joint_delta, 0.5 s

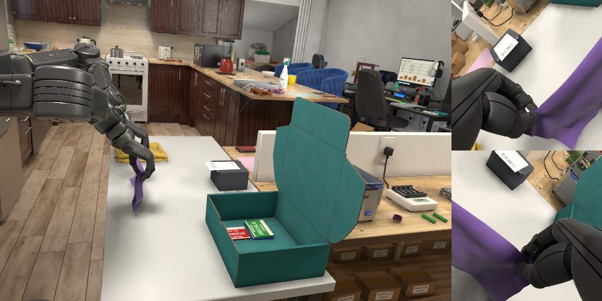R joints 103 35 -116 121 50 -68 96, 490 -79 898, 0 0 -100, 100 5 0, 0, tips 14 39 102, 18 49 105, 3 47 104, -10 43 102, -23 45 92. L joints 105 42 -118 123 49 -63 90, 490 113 898, 0 0 -100, -99 11 0, 0, tips 15 -38 102, 19 -49 106, 4 -46 104, -11 -42 102, -23 -44 92. Torso joints 673. Base. Camera 432 -1029 1302, 30 90 -31, 96 -28 9

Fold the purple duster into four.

R458468518348563566387500t501512494i499487495m500497498r500500500l500500500 L470450504345582571397500t500487494i499512495m499502499r500499500l500499500 B500500500
